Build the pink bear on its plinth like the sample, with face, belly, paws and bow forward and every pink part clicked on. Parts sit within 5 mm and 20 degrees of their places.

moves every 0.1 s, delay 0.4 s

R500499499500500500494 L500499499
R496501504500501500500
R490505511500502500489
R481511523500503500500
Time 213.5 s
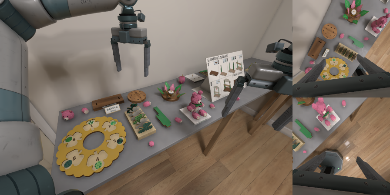C537 R583572310500600500592500460128e645520253 L484556367500600500592500460128e406503336

R472516534500504500487
R465521544500506500500e469503546
R460524550501507500486
R457525553501508500500
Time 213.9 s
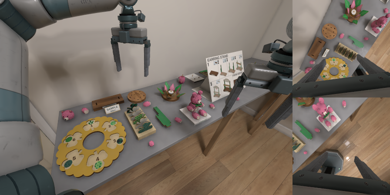C537 R581573312500600500591500459111e644520255 L484556368500600500592500460128e406503337

R456526554501508500486
R457526554501508500500
R458525553501507500491
R462526548501507500500
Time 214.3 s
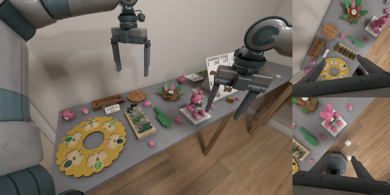C537 R569580327500600499588500453084e635521269 L484556368500600500592500460128e406503336

R467527540502506500500e461515532
R476532530502504500500e471518524
R484537521502503500500e481522518
R491542512e490525513
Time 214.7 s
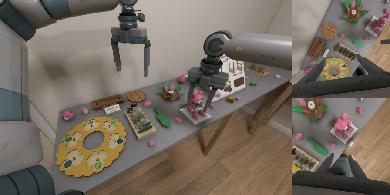C537 R555589345500600499584499445061e619525286 L484556367500600500592500460128e406503336

R495542506
R499537502
R499528500
R500518499
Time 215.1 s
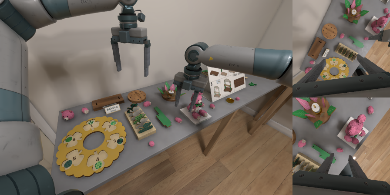C537 R547601356500600499581499441061e608531296 L484556367500600500592500460128e407503336

R500509498
hold
hold
R501499499
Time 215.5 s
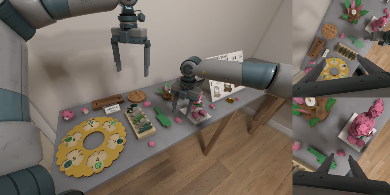C537 R546613357500600500580500441061e607538298 L484556367500600500592500460128e406503336

hold
hold
hold
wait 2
R501498498
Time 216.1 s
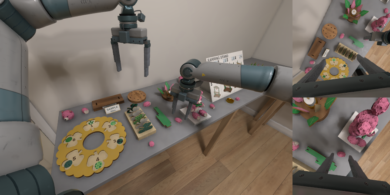C537 R546615357500600500580500441061e607540298 L484556367500600500592500460128e406503336

R501498497
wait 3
R500500499
R501508499500501500500
R501516499
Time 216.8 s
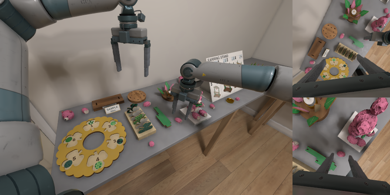C537 R546615357500600500580500441061e608540298 L484556367500600500592500460128e406503336

R501522499500501501500
R500522499
R500520498
R501516498
hold
